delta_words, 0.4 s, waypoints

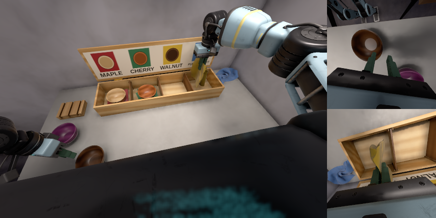R 212 374 544, 0 100 0, -98 0 -20, 4. L -374 454 95, 18 98 -2, -98 18 10, 31. Base. Head -12 55. Camera 551, 0 82 57, 100 0 0

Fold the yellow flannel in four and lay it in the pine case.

R left 7 down 37 away 3 tipaway 0 open 2 L right 0 B500500500
